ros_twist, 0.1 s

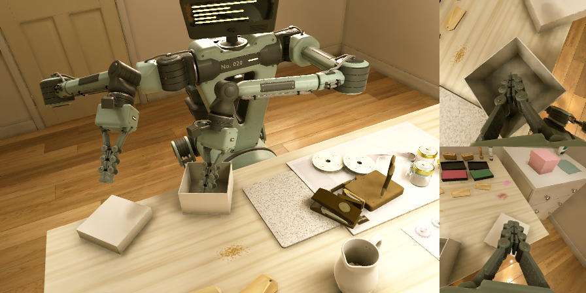R 440 -469 136, 65 -42 -64, -54 -84 0, 0. L 474 -256 34, 29 -40 -87, -82 -57 0, 0. Camera 1090 -404 609, -78 24 -58, 36 93 -9

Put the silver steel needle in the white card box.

right_twist: {linear: {x: 0.000, y: 0.000, z: 0.000}, angular: {x: 0.00, y: 0.00, z: 0.00}}
right_gripper: {position: 0.000}
left_twist: {linear: {x: 0.000, y: 0.000, z: 0.000}, angular: {x: 0.00, y: 0.00, z: 0.00}}
left_gripper: {position: 0.015}
